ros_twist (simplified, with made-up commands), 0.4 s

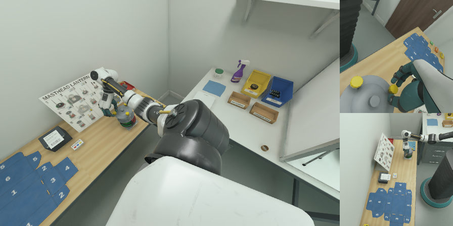R 505 -338 972, 0 0 -100, 0 100 0, 23, tips 15 27 124, 24 65 125, 6 65 125, -10 40 66, -21 39 60. Base. Head -69 54. Camera 18 -73 1553, 21 -55 -81, -93 -37 0

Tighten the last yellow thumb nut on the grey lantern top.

twist: {linear: {x: -0.002, y: 0.001, z: -0.002}, angular: {x: -0.01, y: 0.00, z: -0.72}}
gripper: {position: 0.000}
thumb: {thumb_x: 0.005, thumb_y: 0.046, thumb_z: -0.017}
index: {index_x: -0.002, index_y: -0.022, index_z: -0.007}
middle: {middle_x: -0.001, middle_y: -0.021, middle_z: -0.009}
ring: {ring_x: 0.000, ring_y: 0.000, ring_z: -0.004}
little: {little_x: 0.001, little_y: 0.000, little_z: -0.004}
cmd_vel: {linear: {x: 0.000, y: 0.000}, angular: {z: 0.000}}
head: {pan: 0.00, tilt: 0.00}
